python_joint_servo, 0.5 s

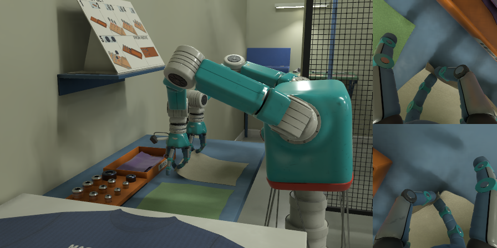R joints 106 44 -99 104 -78 67 81, 446 -109 38, 2 0 -100, -100 8 -2, 0, tips 0 -7 120, 76 0 122, 0 5 119, -75 0 122. L joints 119 38 -115 101 -66 56 67, 448 99 40, 2 2 -100, 100 -9 1, 0, tips 0 8 120, 75 0 122, 0 -4 118, -76 0 122. Torso joints 315. Base. Camera -11 1328 488, 32 -92 -22, -95 -32 -1
right.servo_j([1.858, 0.770, -1.728, 1.815, -1.363, 1.174, 1.422])
right.gripper.move(0.000)
right.move_thumb(0.000, -0.007, 0.120)
right.move_index(0.076, 0.000, 0.122)
right.move_middle(0.000, 0.005, 0.119)
right.move_ring(-0.075, 0.000, 0.122)
left.servo_j([2.080, 0.663, -2.003, 1.771, -1.145, 0.977, 1.173])
left.gripper.move(0.000)
left.move_thumb(0.000, 0.008, 0.120)
left.move_index(0.075, 0.000, 0.122)
left.move_middle(0.000, -0.004, 0.118)
left.move_ring(-0.076, 0.000, 0.122)
torso.move(0.315)
base.move(0.000, 0.000, 0.000)

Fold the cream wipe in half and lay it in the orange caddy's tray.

right.servo_j([1.932, 0.819, -1.703, 1.887, -1.386, 1.195, 1.474])
right.move_thumb(0.000, 0.000, 0.116)
right.move_middle(0.000, -0.005, 0.112)
left.servo_j([2.170, 0.714, -1.995, 1.843, -1.174, 0.979, 1.236])
left.move_thumb(0.000, 0.000, 0.115)
left.move_middle(0.000, 0.005, 0.112)
left.move_ring(-0.075, 0.000, 0.121)
base.move(0.000, 0.000, 0.001)
